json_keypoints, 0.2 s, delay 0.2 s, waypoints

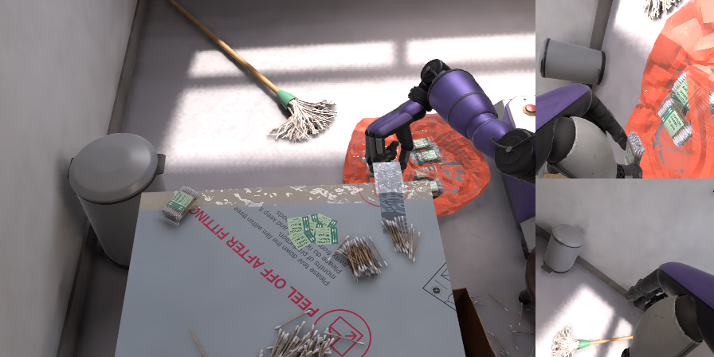R 759 -380 845, 0 0 -100, 100 0 0, 168, tips 26 -19 216, 37 182 218, 7 183 219, -22 184 213, -49 181 180. L 701 -43 102, 1 60 -80, -100 1 0, 15, tips 26 -52 218, 27 -110 220, 11 -76 128, -17 -71 114, -37 -69 103. Camera 966 1268 1665, 6 -64 -77, -100 0 -7
{"right": {"points": [759.6, -379.4, 965.2, 665.5, -379.6, 845.3, 853.5, -379.7, 845.1], "thumb": [26.3, -18.6, 216.2], "index": [36.8, 182.4, 218.3], "middle": [7.0, 183.2, 219.3], "ring": [-21.9, 183.9, 212.8], "little": [-49.1, 180.8, 180.0]}, "left": {"points": [700.2, -114.5, 198.0, 683.9, -42.8, 101.5, 719.0, -43.2, 101.7], "thumb": [26.1, -51.6, 217.7], "index": [27.2, -109.8, 219.7], "middle": [11.3, -76.0, 127.5], "ring": [-17.2, -70.9, 113.8], "little": [-37.2, -68.6, 102.8]}}

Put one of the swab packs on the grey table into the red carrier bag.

{"right": {"points": [760.4, -379.8, 964.8, 666.3, -379.9, 844.8, 854.3, -380.0, 844.8], "thumb": [26.1, -18.5, 216.2], "index": [36.9, 182.3, 218.3], "middle": [6.9, 183.1, 219.3], "ring": [-21.9, 183.8, 212.8], "little": [-49.1, 180.7, 180.0]}, "left": {"points": [696.5, -113.9, 167.2, 683.8, -42.7, 69.9, 717.7, -44.0, 70.5], "thumb": [26.2, -52.7, 217.5], "index": [27.2, -109.0, 219.2], "middle": [11.2, -76.1, 127.7], "ring": [-17.3, -70.9, 113.8], "little": [-37.3, -68.7, 102.9]}}
